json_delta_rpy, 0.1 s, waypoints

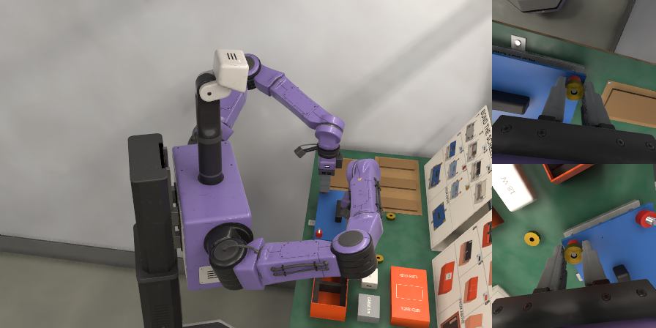R 457 -40 77, 0 0 -100, -83 56 0, 25. L 430 189 75, 0 0 -100, 28 96 0, 25. Base. Camera -98 -1337 1325, 14 79 -59, 98 -18 0

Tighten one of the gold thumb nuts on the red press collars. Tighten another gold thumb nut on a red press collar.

{"right": {"position": {"x": -0.4, "y": -0.2, "z": 0.3}, "rotation": {"roll": 0.0, "pitch": 0.0, "yaw": 0.1}, "grip": 0.00}, "left": {"position": {"x": -0.5, "y": -0.4, "z": 2.9}, "grip": 0.00}}
